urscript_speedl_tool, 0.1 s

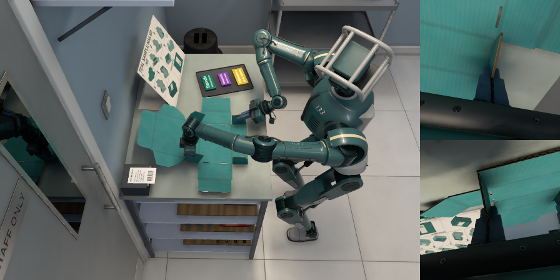R 123 1381 1108, -85 53 1, -2 -1 -100, 2. L -109 1365 883, -9 100 0, -3 0 -100, 2. Base. Camera 1438, -1 82 58, 100 1 0

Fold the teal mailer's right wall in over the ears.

speedl(in_tool([-0.046, 0.003, 0.012, 0.00, 0.89, 0.04]), a=5) # right
rq_move(255) # right
speedl(in_tool([0.030, -0.006, -0.018, -0.01, -0.23, 0.00]), a=5) # left
rq_move(255) # left
set_base([0.000, 0.000, 0.00])
